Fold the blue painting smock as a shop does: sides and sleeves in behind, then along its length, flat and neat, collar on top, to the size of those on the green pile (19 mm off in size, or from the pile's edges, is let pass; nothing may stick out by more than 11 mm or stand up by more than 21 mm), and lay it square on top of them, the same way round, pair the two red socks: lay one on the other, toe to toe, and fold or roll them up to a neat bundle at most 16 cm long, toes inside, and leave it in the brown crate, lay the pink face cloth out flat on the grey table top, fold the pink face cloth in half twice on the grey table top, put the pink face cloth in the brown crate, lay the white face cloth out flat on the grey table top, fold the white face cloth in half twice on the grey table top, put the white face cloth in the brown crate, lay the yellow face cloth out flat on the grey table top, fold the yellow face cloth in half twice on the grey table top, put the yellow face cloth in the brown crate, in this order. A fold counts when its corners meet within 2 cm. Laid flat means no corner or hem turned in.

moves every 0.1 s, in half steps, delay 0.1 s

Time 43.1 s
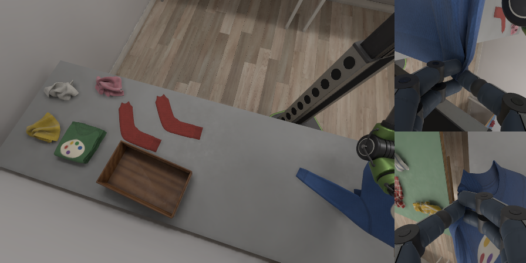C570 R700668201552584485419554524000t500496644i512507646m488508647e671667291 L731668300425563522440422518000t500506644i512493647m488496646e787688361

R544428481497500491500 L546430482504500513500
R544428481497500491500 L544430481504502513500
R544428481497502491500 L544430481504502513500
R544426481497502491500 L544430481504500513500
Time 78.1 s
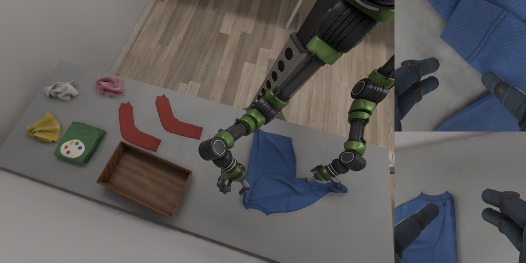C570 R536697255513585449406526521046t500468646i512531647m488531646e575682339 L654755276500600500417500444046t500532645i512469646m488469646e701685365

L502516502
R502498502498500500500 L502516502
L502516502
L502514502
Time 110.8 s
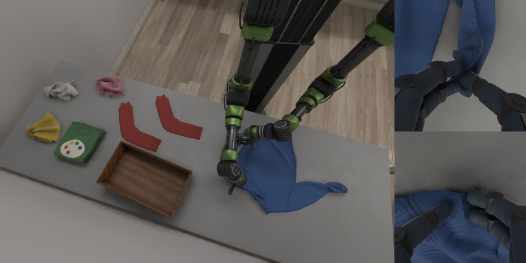C570 R549760270500600500410500544016t500483645i512515646m488517646e547689362 L561738320474597498407476528000t500507645i512496646m488496646e654693376

Ri500495500m500497501
Rt500504501i500495500m500497501
Rt500505500i500495500m500496500
Rt500505500i500495500m500495500
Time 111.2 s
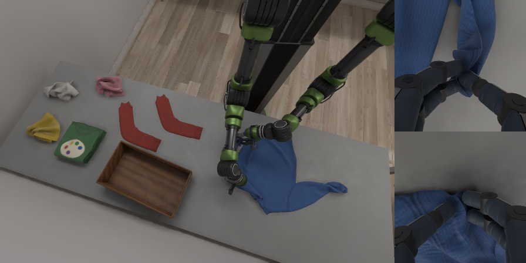C570 R550760270500600500410500544006t500488646i512510647m488513647e547689362 L561737320474597498407476528000t500507645i512496646m488496646e654693376

Rt500505500i500495500m500495500
Rt500505500i500494500m500496500
Rt500505500i500494500m500495500
Rt500500499i500494499m500495500
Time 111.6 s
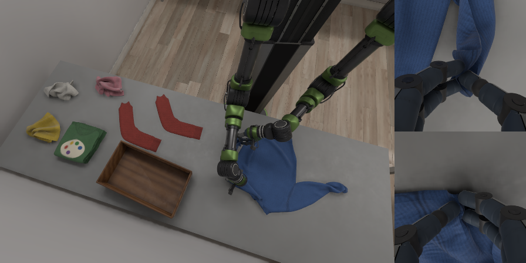C570 R549760270500600500410500544000t500492646i512506647m488509647e547689362 L561738320474597498407476528000t500507645i512496646m488496646e654693376

Rt500500499i500497499m500494500
Rm500494499
Rt500502499i500497498m500498499
Rt500512495i500490495m500492496
Rt500521489i500482491m500485492
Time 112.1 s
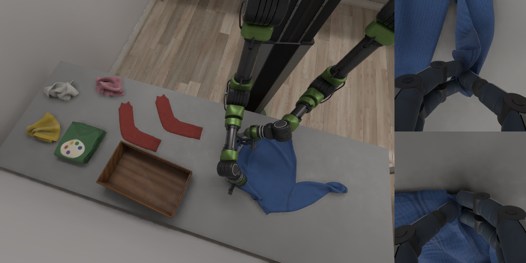C570 R549760270500600500410500544000t500490646i512505647m488505647e547689362 L561738320474597498407476528000t500507645i512496646m488496646e654693376

Rt500527484i500477488m500480489
hold
Rt500525485i500478488
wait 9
R500494502
R496486501
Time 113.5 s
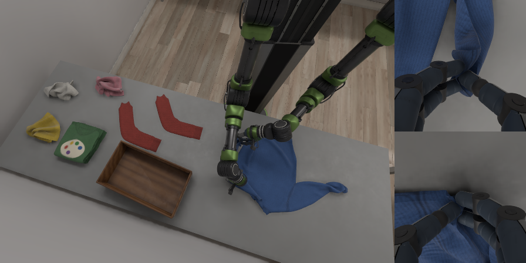C570 R549760270500600500410500544000t500492645i512504647m488503646e547689362 L561738320474597498407476528000t500507645i512496646m488496646e654693376

R494478499
R494474497
R491478494
R487486494500498500500
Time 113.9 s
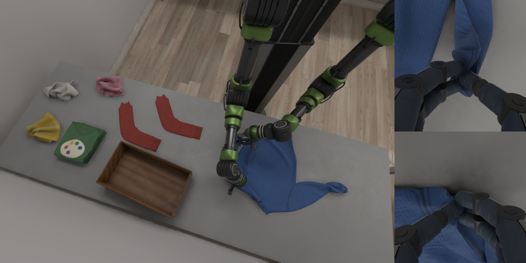C570 R548757269500600500410500544000t500492645i512504647m488503646e547689362 L561738320474597498407476528000t500507645i512496646m488496646e654693376

R481490493500496500500
R481492493500496500500
R479494492500496500500
R481494493500496500500
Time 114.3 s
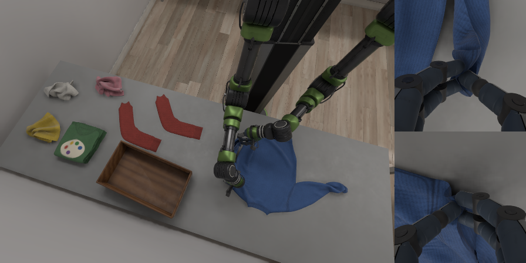C570 R544755267500600500409500542000t500492645i512504647m488503646e546688359 L561738320474597498407476528000t500507645i512496646m488496646e654693376

R481492493500496502500
R481492491500496502500
R479498492500496500500
R479504492500496500500
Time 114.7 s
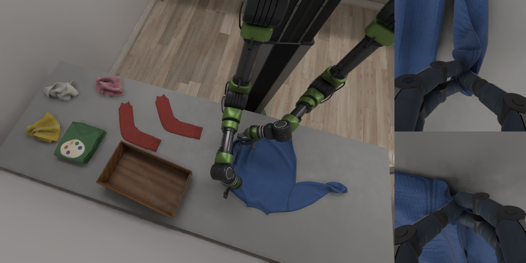C570 R541754266500600500409500540000t500492645i512504647m488503646e545687357 L561738320474597498407476528000t500507645i512496646m488496646e654693377

R479506492500496500500
R481506493500496500500
R481506493500496500500
R481506493500496500500
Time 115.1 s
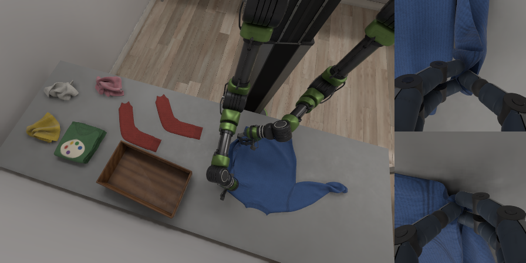C570 R537756264500600500407500538000t500492645i512504647m488503646e543686354 L561738320474597498407476528000t500507645i512496646m488496646e654693377

hold
hold
R500500502
hold
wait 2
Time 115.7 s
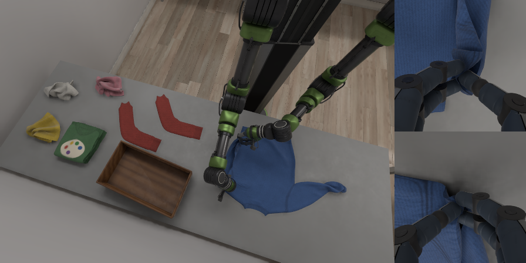C570 R535757263500600500407500537000t500492645i512504647m488503646e541685352 L561738320474597498407476528000t500507645i512496646m488496646e654693377

L487502502503506509500
L473506501503510517500
L463508502504514523500
L461510503504514523500
L461510503504514525500
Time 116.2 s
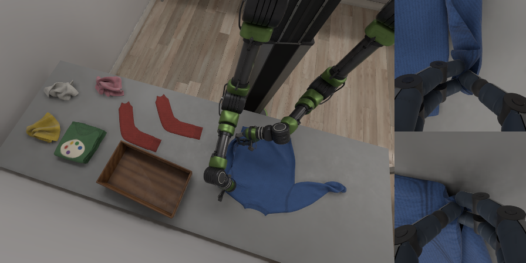C570 R535757263500600500407500537000t500492645i512504647m488503646e541685352 L557739320467594501411468532000t500507645i512496646m488496646e653692375

L461510503504514525500
L461510503504514525500
L461510501504514523500
L461516501505514519500
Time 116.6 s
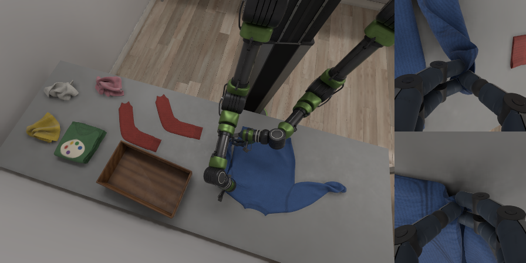C570 R535757263500600500407500537000t500492645i512504647m488503646e541685352 L549740321453588507420455539000t500507645i512496646m488496646e650692372

L463522502506516515500
L463524502504516513500
L462524499502516511500
L461526501502516511500
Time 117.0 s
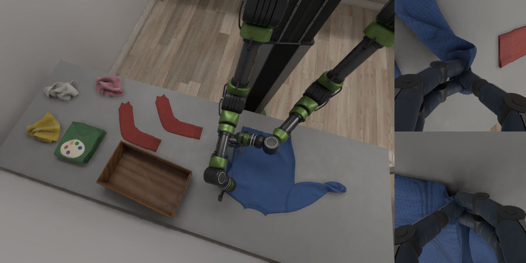C570 R535757263500600500407500537000t500492645i512504647m488503646e542685352 L542744321446583515429445545000t500507645i512496646m488496646e644689366

L461526501504518511500
L463526502504518511500
L462524499504516511500
L462526499502516511500
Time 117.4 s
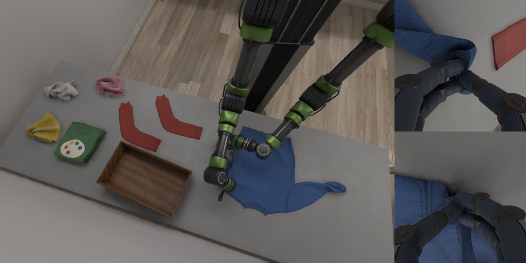C570 R535757263500600500407500537000t500492645i512504647m488503646e542685352 L535749321442578522438440551000t500507645i512496646m488496646e635685357

L465524502502516511500
L477514502
L491504503502506502500
hold
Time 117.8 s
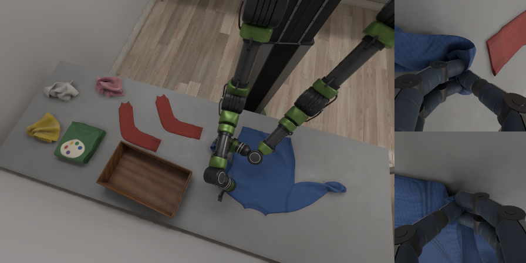C570 R535757263500600500407500537000t500492645i512504647m488503646e542685352 L528753321440574529447435555000t500507645i512496646m488496646e622675345

hold
hold
hold
L502498502t500478487i500517491m500516491
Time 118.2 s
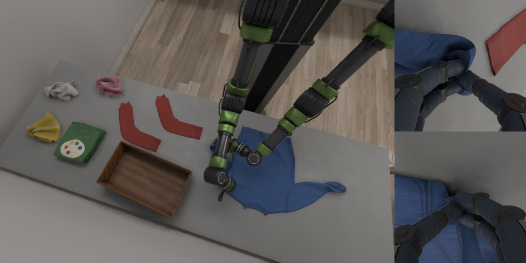C570 R535757263500600500407500537000t500492645i512504647m488503646e542685352 L528753321440574530447435555000t500507645i512496646m488496646e621673344

Lt500491494i500505496m500504496
Lt500507500i500490500m500490500
Lt500513501i500486500m500485501
Lt500515502i500484501m500484501
Lt500510501i500490501m500490501
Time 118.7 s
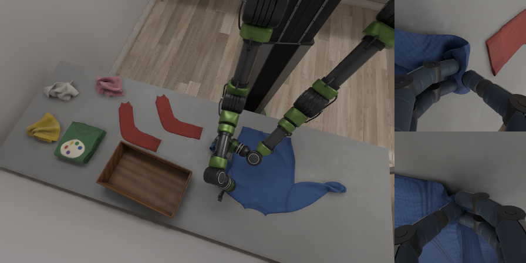C570 R535757263500600500407500537000t500492645i512503647m488503646e542685352 L528754321440574530447435555010t500514645i512487646m488487646e621673344

L502496502t500503500i500496500m500496500
hold
Li500501500m500501500
hold
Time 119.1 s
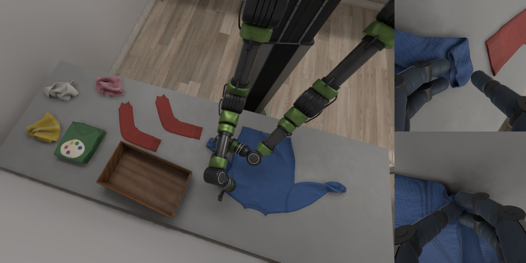C570 R535757263500600500407500537000t500492645i512503647m488503646e542685352 L527753321440574530447435555022t500520645i512481646m488481646e621673344

L502496502
hold
L501494504
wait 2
L502496502
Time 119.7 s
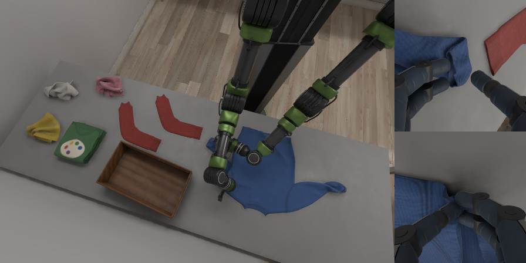C570 R535757263500600500407500537000t500492645i512503647m488503646e542685352 L527753321440574530447435555022t500520645i512481647m488481646e621674345

hold
L502496502
L502496502
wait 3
L511488504498496498500
L523476508499494494500
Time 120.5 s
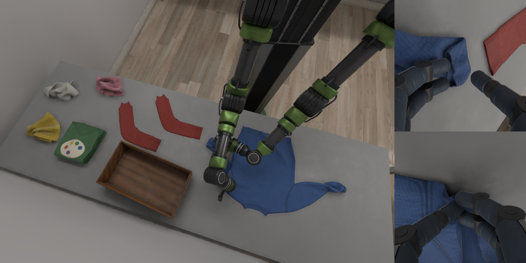C570 R535757263500600500407500537000t500492645i512503647m488503646e542685352 L527752321440574530447435555022t500520645i512481647m488481646e621674345

L532470514497492491500
L532466514497490493500
L532468514497490493500
L531468511499490494500
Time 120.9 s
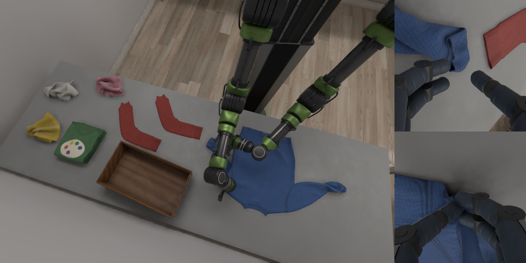C570 R535757263500600500407500537000t500492645i512503647m488503646e542685352 L532748323442578526441439553022t500520645i512481647m488481646e631683354

L531468511499490492500
L532472514500490490500
L541478521496488485500
L550484529495486481500
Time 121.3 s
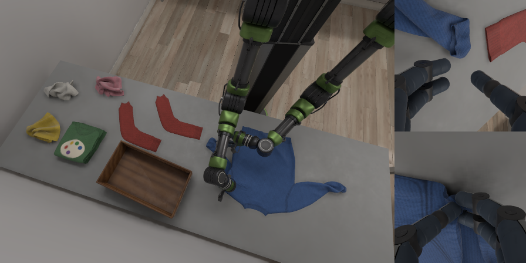C570 R535757263500600500407500537000t500492644i512503647m488503646e541685352 L539742325447582521433444549022t500520645i512481647m488481646e641689364

L557488536496486477500
L559490537497484473500
L558492538497484473500
L559492537497482473500
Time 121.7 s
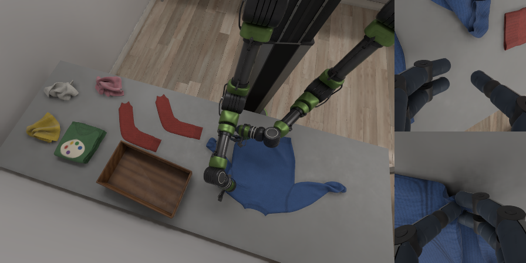C570 R535757263500600500407500537000t500492644i512503647m488503646e542685352 L548741330457589515422455544022t500520645i512481647m488481646e648691371

L559492537497482473500
L559490537497484473500
L559490537497484473500
L557494536495484473500
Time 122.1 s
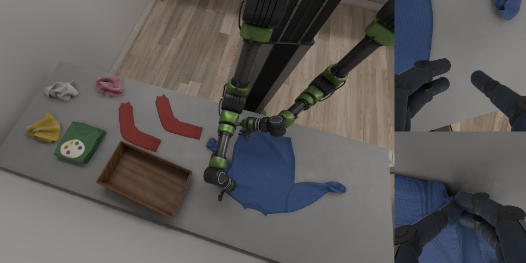C570 R535757263500600500407500537000t500492644i512503647m488503646e541685352 L558739336471595509412470536022t500520645i512481647m488481646e656693379

L547506532494488475500
L536518527494492477500
L528526523494496479500
L527530523494496479500
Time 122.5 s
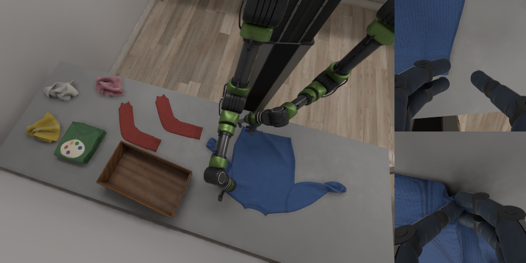C570 R535757263500600500407500537000t500492644i512503647m488503646e541685352 L567741342486599504406485530022t500520645i512481647m488481646e661693384

L527532523494496479500
L525530523495496481500
L518520515496498487500
hold
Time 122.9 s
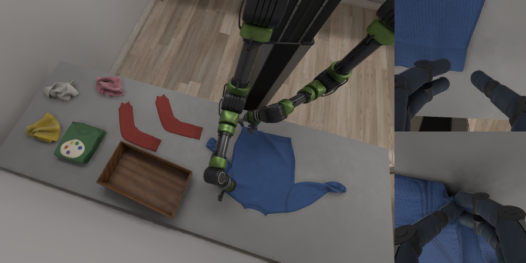C570 R535757263500600500407500537000t500492644i512503647m488503646e541685352 L571747346499600500404499528022t500520645i512481647m488481646e663693385

hold
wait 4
L499500504
hold
hold
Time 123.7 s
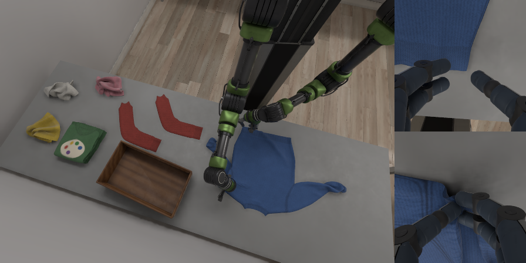C570 R535757263500600500407500537000t500492644i512503647m488503646e541685352 L572747346500600500404500528022t500520645i512481647m488481646e663693385

hold
hold
L502498500
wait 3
L502506502500516500500
L503514505500532500500
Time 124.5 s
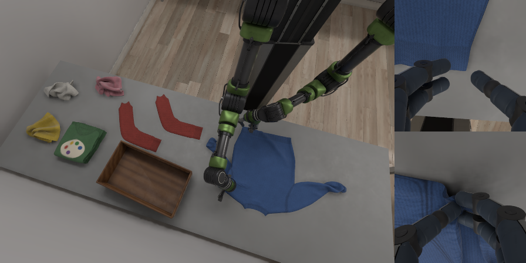C570 R535757263500600500407500537000t500492644i512503647m488503645e541685352 L572747346500600500404500529022t500520645i512481647m488481646e663693385

L505520505500542500500
L508522503500544500500
L508522503500544500500
L507522505500544500500
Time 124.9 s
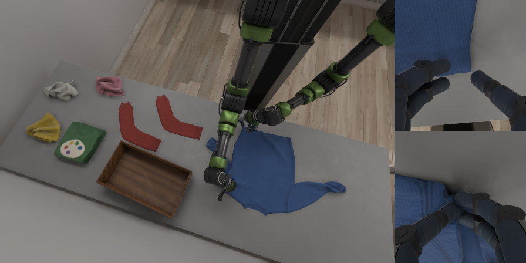C570 R535757263500600500407500537000t500492644i512503647m488503645e541685352 L573752346500600500416500555022t500520645i512481647m488481646e660693383

L505522505500544500500
L505522505500542500500
L506520503500530500500
L504518501
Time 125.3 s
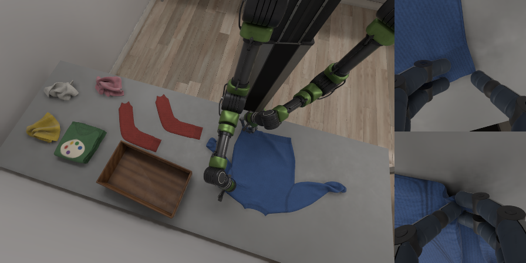C570 R535757263500600500407500537000t500493644i512503647m488502645e541685352 L573755347500600500431500572022t500520645i512481647m488481646e658693382

L502516500
L502516502
L502516502
L502514502
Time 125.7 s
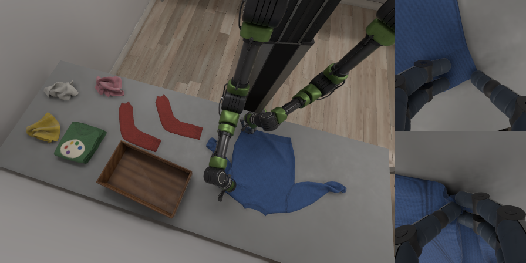C570 R535757263500600500407500537000t500493644i512503647m488502645e542685352 L573759347500600500434500575022t500520645i512481647m488481646e657693381

L502510502
hold
L502502502
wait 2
L502502500t500496500i500504500m500504500
L505502497
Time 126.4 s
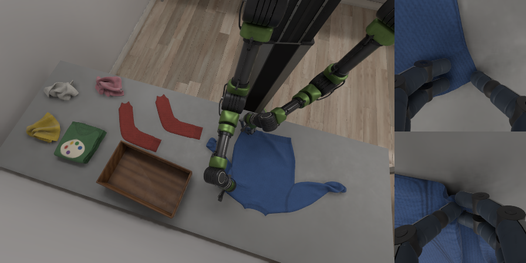C570 R535757263500600500407500537000t500493644i512503647m488502645e541685352 L573760347500600500434500575022t500520645i512481646m488481646e657693381

L507502495t500496500i500504500m500504500
L509502495t500496500i500504500m500504500
L509502497t500496500i500504500m500504500
L507502497t500496501i500504501m500503501
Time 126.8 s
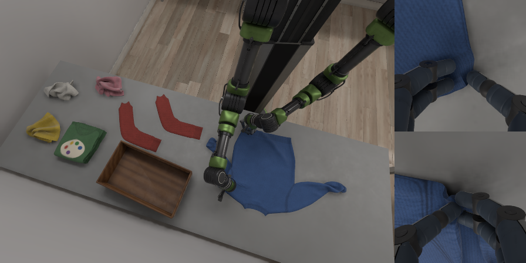C570 R535757263500600500407500537000t500493644i512503647m488502645e541685352 L574760346500600500434500575011t500515645i512487646m488487646e657693381

L507502497t500496501i500503501m500503501
L507502495t500496501i500504501m500503501
L509502495t500494500i500505500m500504500
Lt500494499i500505500m500504500
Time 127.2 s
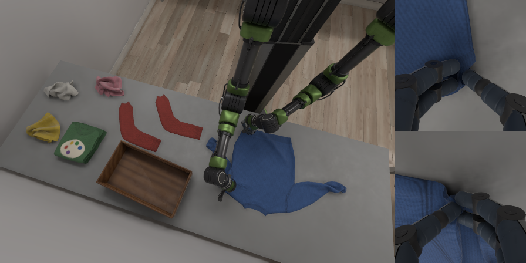C570 R535757263500600500407500537000t500493644i512503647m488502645e541685352 L575760345499600500434500575002t500510646i512492647m488491646e657693381

L506502499t500494499i500505500m500504500
Lt500494500i500505500m500504500
Li500505500m500505500
Lt500499500m500506500
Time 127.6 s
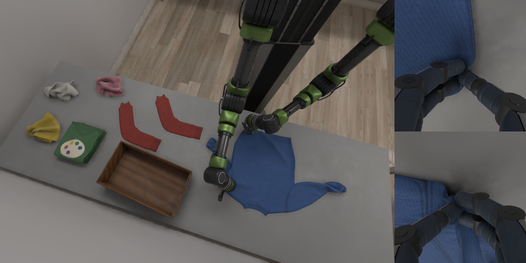C570 R535757263500600500407500537000t500493644i512503647m488502645e541685352 L575760344499600500434500575000t500506647i512496647m488494647e657693381

Lt500493497i500505498m500505498
Lt500482491i500513494m500513494
Lt500473484i500519489m500519489
Lt500471482i500521488m500522488
R504490501 L504498503500498500500t500474483
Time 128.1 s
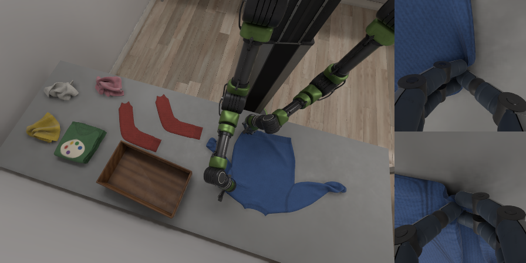C570 R535757263500600500407500537000t500493644i512503647m488502645e541685352 L575760344500600500434500575000t500503646i512499647m488495647e657693381

R508478499500498500500 L504488503500494500500
R510468500 L504480503500490500500t500477485
R512464500500496500500 L502474502500488500500
R516466499 L504476503500488502500
